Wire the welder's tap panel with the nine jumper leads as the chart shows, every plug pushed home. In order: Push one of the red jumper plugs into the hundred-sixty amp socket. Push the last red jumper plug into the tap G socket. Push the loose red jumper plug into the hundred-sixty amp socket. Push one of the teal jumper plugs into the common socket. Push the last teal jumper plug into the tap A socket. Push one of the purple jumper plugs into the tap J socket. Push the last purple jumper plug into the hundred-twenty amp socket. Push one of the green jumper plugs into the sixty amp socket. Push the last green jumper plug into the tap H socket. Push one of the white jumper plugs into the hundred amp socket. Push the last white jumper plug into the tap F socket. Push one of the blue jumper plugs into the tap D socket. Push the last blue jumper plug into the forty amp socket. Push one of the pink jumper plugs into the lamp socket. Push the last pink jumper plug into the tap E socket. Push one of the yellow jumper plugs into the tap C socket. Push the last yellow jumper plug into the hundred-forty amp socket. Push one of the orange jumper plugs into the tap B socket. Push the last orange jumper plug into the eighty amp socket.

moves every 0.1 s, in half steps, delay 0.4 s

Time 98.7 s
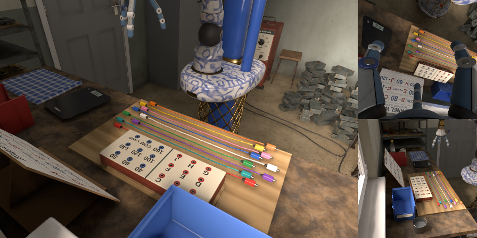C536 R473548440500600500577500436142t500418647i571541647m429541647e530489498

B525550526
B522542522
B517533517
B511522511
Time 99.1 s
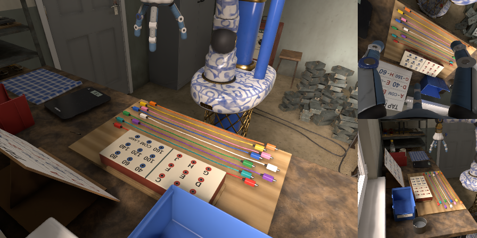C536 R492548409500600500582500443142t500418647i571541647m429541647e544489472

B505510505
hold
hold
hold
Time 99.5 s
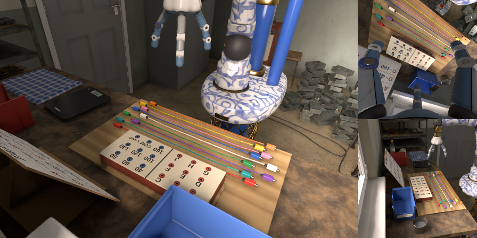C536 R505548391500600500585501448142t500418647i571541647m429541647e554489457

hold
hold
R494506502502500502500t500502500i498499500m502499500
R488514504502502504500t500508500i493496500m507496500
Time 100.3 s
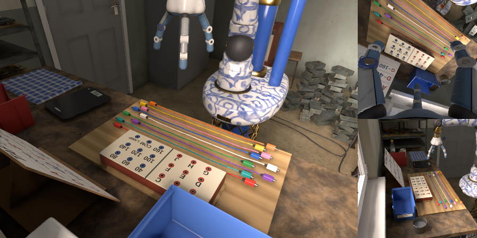C536 R504549391498600501585502447142t500421647i568539647m432539647e554489456

R466536514508504510500t500505500i491495500m509495500
R466536512508504510500t500505500i491495500m509495500
R468536510506504510500t500507500i491495500m509495500
R468536512506504512500t500507500i491495500m509494500
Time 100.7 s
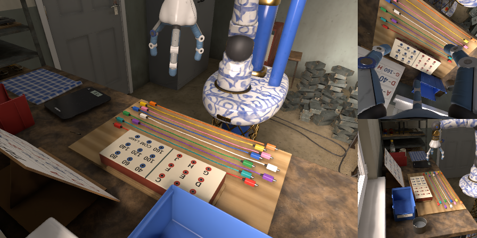C536 R498556394493600507583510445115t500433647i556533647m444533647e553490454

R468534514508504512500t500508500i490494500m510494500
R468534512508504510500t500508500i490494497m510494497
R466536510508504510500t500508500i490494493m510494493
R466536512508506510500t500508500i490494489m510494489
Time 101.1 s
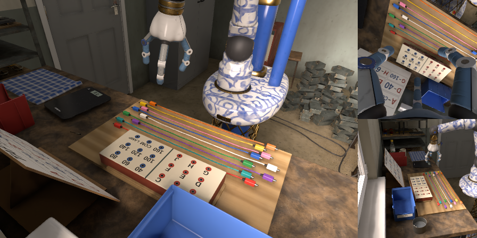C536 R490564396486598512580519443094t500441647i546527647m454527647e551491451

R468536514508506510500t500508499i490494488m510494488
R468536512508504510500t500511493i490494492m510495492
R466534512508504512500t500512489i491495496m509495496
R466536512508504512500t500512487i491495499m509495499
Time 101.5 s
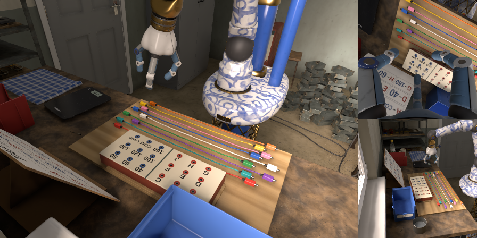C536 R483572399479596519576528442068t500451647i533519641m467519641e549493446

R468536512506504510500t500511491i490494499m510494499
R468536512506504510500t500509496i495497500m505497500
R468536512508504510500t500507499i495497500m505497500
R468536512508504510500t500505500
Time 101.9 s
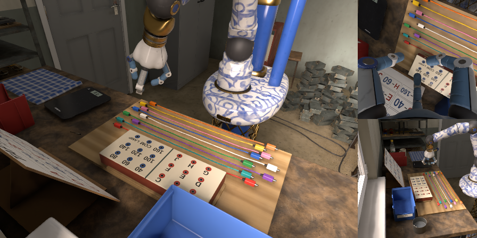C536 R475580402473593526572537441042t500465637i522513633m478513633e547496440

R466534512508504512500t500505500
R466534512508504510500t500507500
R468536512506504510500
R468538512506504510500t500505500e494528464
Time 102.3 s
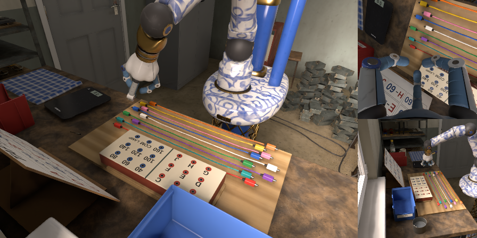C536 R467589405467589532566546441024t500475633i515509633m485509633e544500434

R470538510508504510500t500501499i498499498m502499498e494530462
R472540508506504510500t500502498i495497497m505497497
R476544510506502508500t500501500i500501500m500501500
R482544508504502506500i501501501m499501501
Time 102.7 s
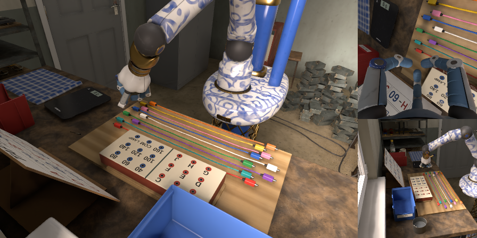C536 R460596408462585538562553442019t500481633i514508633m486508633e542505427

R488542504502502504500
R494536502
R498526500500500502500
R500518500
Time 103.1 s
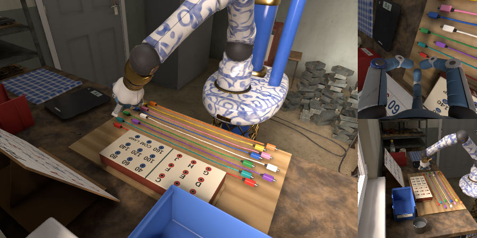C536 R455606409459581542557559443016t500483632i513508632m487508632e539512420

R500510500
hold
R500502502
hold
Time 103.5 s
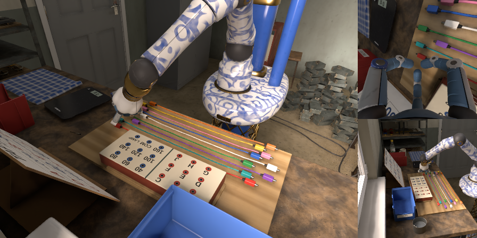C536 R454612410458580543556560443017t500483633i514508632m486508632e538515417

R500500500
hold
hold
hold
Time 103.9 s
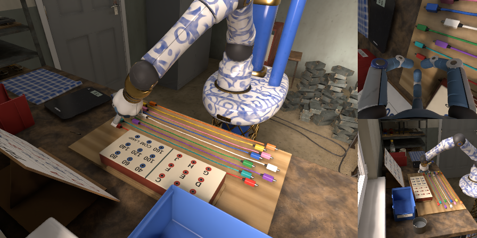C536 R454613410458580543556560443017t500483633i514508632m486508632e538516417

R496524504
R492548510
R492550508
R494538506
R496526504
R498518502
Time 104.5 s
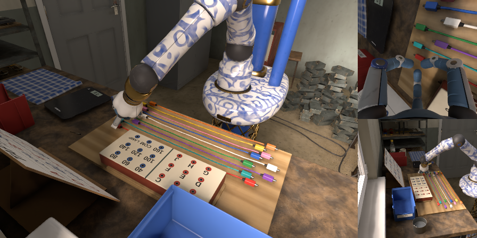C536 R453618411458580543556560443017t500483633i514508632m486508632e536518415

R500512500
R502508500
hold
R500504500i501502501
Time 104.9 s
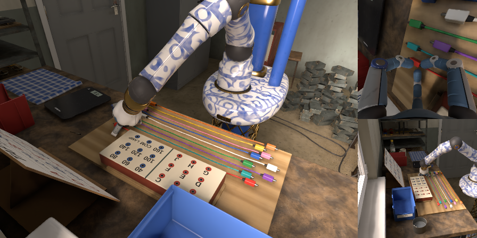C536 R452625412458580543556560443017t500483633i514508632m486508632e534522413

hold
Rm499501500
Rt500503500i498501501m502499500
Rt500505500i496499501m504498501
Rt500505500
Rt500505500i495499500m504498500
Rt500499500i495498500m505498500
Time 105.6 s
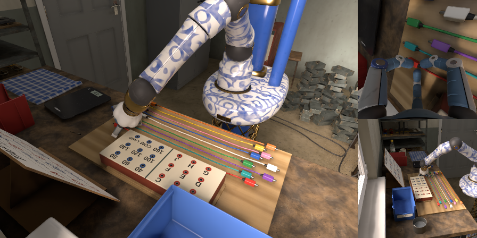C536 R452626411458580543556560443016t500484633i514506632m486507632e534522413

Rt500500499i498500499m502499499
Rt500503498i495498496m506497496
Rt500505498i494498496
hold
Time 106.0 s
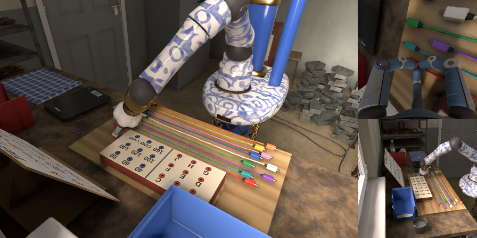C536 R452626411458580543556560443009t500487633i511505633m489506634e534522413

hold
R498498502t500503499
R498494502
R500488502i494497496m506497496
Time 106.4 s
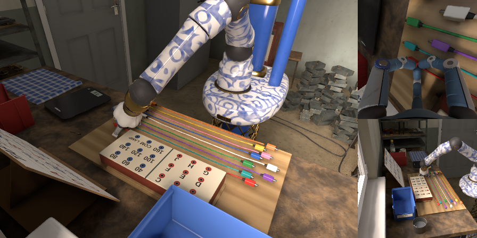C536 R452626411458580543556560443007t500488632i511505633m490506633e534522413

R502482502t500503499i494497495m506497496
R500476500i493497494m507496495
R500474500t500503499i492497495m508497495
R500484500m508497495
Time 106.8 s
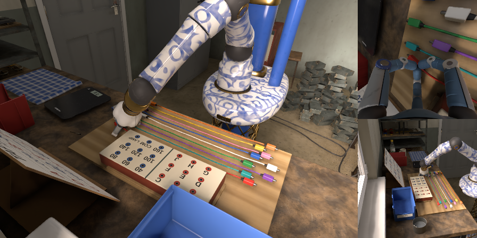C536 R452624412458580543556560443005t500490631i510504633m491505632e534522413

hold
Rt500502499m508497495
hold
hold
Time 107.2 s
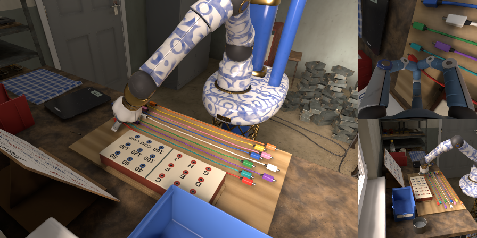C536 R452620412458580543556560443002t500493630i509503632m491504632e535519415

R500494500
R500484500
R502470498500498498500
R506456496498496496500
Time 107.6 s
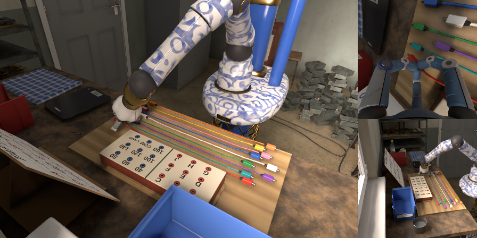C536 R452620412458580543556560443002t500493630i509503633m491503632e535519415

R518444486494492492500
R536434472490484484500
R552434458486476476500i491497494m509496494e520446558
R566442446484472470500t500503498i490497493e518452556
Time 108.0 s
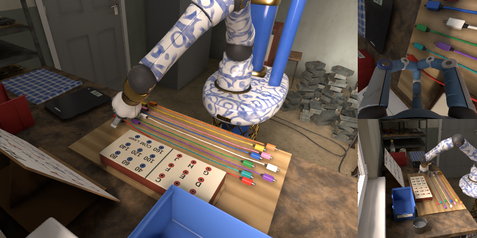C536 R453614411458581542558559443002t500493630i509503633m491503632e536515418

R576456438484472470500t500504498i489496493m511495493e514462548
R580470432482474472500i489496492m511495492e512474534
R584484430484476472500
R586494428486478474500t500505497i488496492
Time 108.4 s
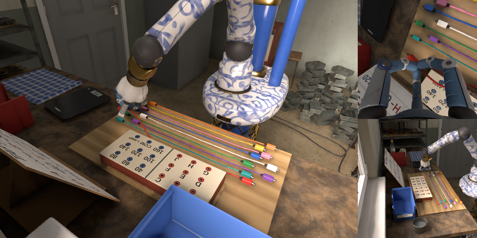C536 R464600402466590527575543449002t500493630i509503633m491503632e540503430

R584504430484480472500
R578514432482480466500
R560524448482484464500
R534536468484490464500
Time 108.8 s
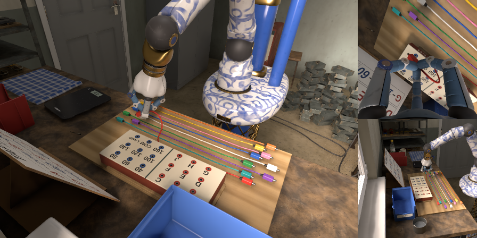C536 R482596387481597512589522461001t500493631i509503633m492503633e543499435

R514536484488496468500
R502530496490500474500
R500520500494500482500
R500510502496500492500
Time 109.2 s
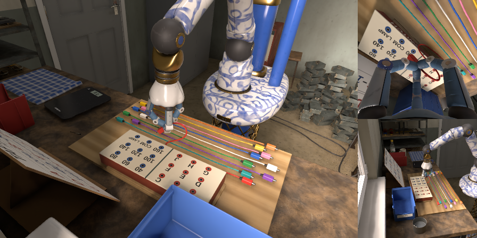C536 R496601375507600498595492471001t500493631i509503633m492503633e538501434

R500504500
hold
R500500500500500498500
hold
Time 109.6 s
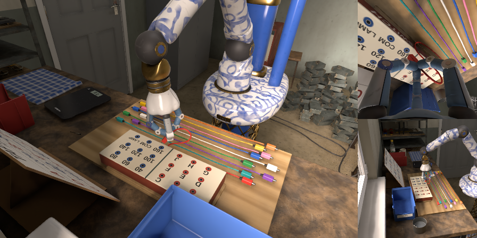C536 R497605375518598495594481472001t500493631i509503633m492503633e532504433

hold
hold
hold
R500506504502500508500
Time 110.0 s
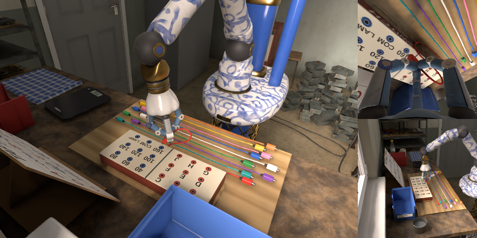C536 R497605375519598495594481472001t500493631i509503633m492503633e531505433

R500512508506500514500
R502514502504500510500
R500514494
R500512492
R500510494500500502500
R496504498502500504500
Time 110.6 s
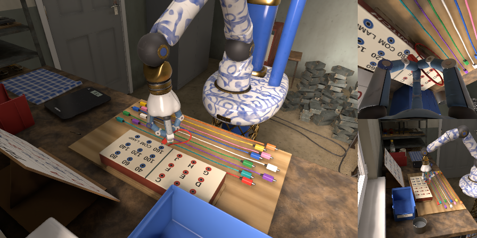C536 R497607376513599497595487471001t500493631i509503633m492503633e534504433

R490498502502500506500
R488496504502500508500
R486496506502500508500
R484498506502500508500
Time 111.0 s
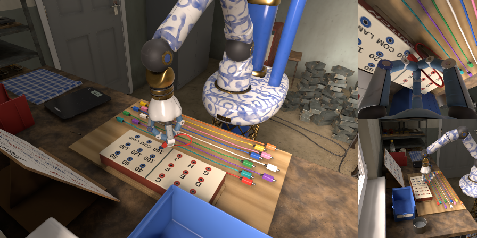C536 R497609374511599497595488471001t500493631i509503633m492503633e533505431

R482498506502500508500m512495492
R482500508502500508500
R484504506502500508500
R490508504
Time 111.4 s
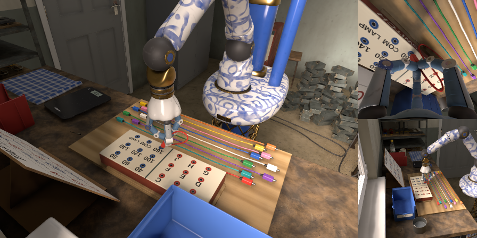C536 R494608375506600498596494471001t500493631i509503633m491503633e535504431

R496510502
R498514502
R500518500
R500522500
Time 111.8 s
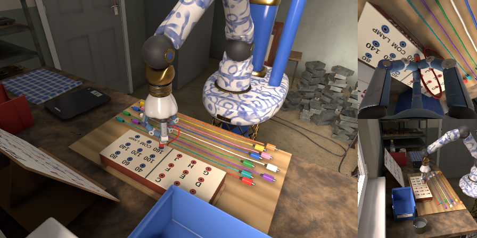C536 R491608376500600499596499471001t500493631i509503633m492503633e535504431

R500526500
R500520500
R500520502
R500520502502500500500
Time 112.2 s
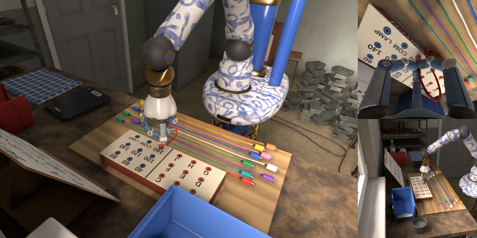C536 R491609376500600499596500471001t500493631i509503633m491503633e535505431

hold
hold
R500508502t500504499i489496494m511495494
R500500502t500499500i495499497m504499497
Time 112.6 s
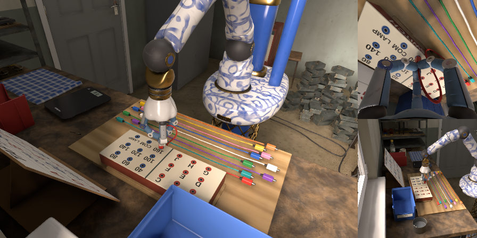C536 R491610376500600499596500471002t500493630i509504632m491504632e535505430

R500498502t500493502i503503500m497503500
R500496502t500490502i505505500m494505500
R500492500i506506500m494505500
R500488500i504503501
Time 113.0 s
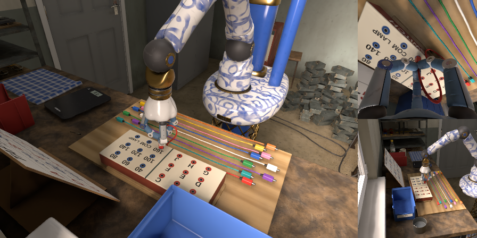C536 R491610376500600500596500471002t500493630i509503633m491504632e535505431

R500474500t500499500m498501500
R496456502
R480440506
R472432508500502500500m501500500
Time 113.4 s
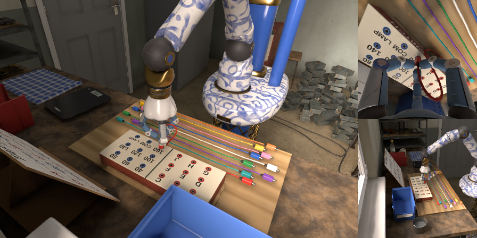C536 R490608376500600500596500471017t500483633i514508632m486508632e535504431

R512442494500514500500
R564460474500524500500e542484502
R596482462502528500500
R608498458500530498500
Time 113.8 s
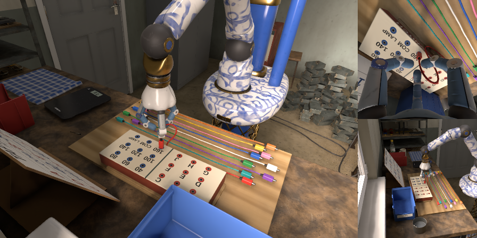C536 R488598377500600500596500471018t500483632i515508633m485508632e536502435

R608508460500528498500
R610512460500528500500
R608522458500528500500
R606530460500528498500
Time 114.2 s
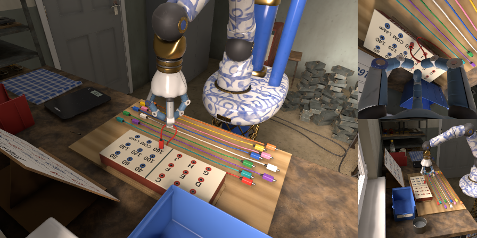C536 R502591371499600500589501455017t500483632i515508633m486508632e546498435

R602540462500526498500
R596550464500524500500
R576558470500520500500e534522464
R552560480498514498500e526522468
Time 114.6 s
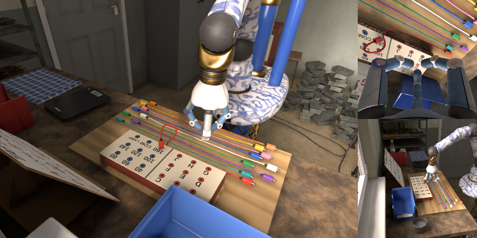C536 R526594363499600500577501436017t500483632i515508633m486508632e554499432

R528552490
R510540498
R500524500500500500500
R498510500
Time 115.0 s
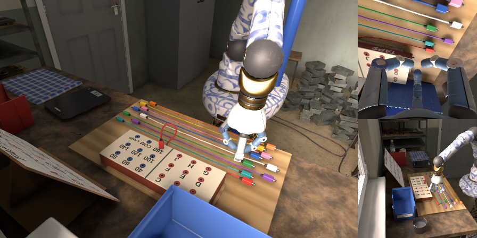C536 R545606356499600501565501424017t500483632i515508633m486508632e561504424

hold
R500500500
hold
hold
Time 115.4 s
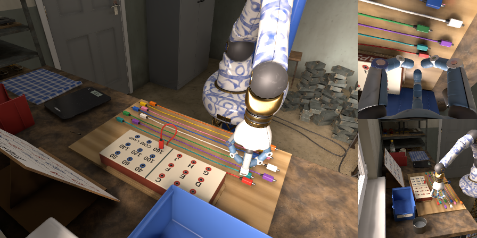C536 R548614355500600501564501423017t500483632i515508633m486508632e562506422

R492520504t500505500i495497499m504498500
R486540508500502500500
R490544506m504497500
R496536504t500504500i496498500m504497500
R500526502t500504500i496498500m504497500
